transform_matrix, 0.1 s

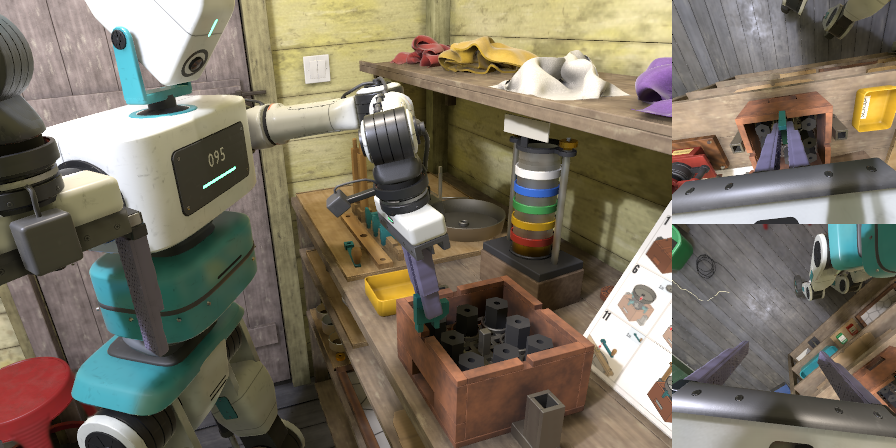R 240 -400 1137, 0 0 -100, 34 94 0, 128. L 479 -33 1010, 18 11 -98, -55 84 -1, 11. Base. Camera 557 -632 1403, -30 87 -40, 95 30 -7
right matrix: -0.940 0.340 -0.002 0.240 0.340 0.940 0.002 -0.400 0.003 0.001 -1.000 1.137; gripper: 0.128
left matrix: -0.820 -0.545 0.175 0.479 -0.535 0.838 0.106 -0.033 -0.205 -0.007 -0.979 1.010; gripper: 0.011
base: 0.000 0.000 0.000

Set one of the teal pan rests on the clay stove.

left matrix: -0.820 -0.545 0.175 0.479 -0.535 0.838 0.106 -0.033 -0.205 -0.007 -0.979 1.008; gripper: 0.000
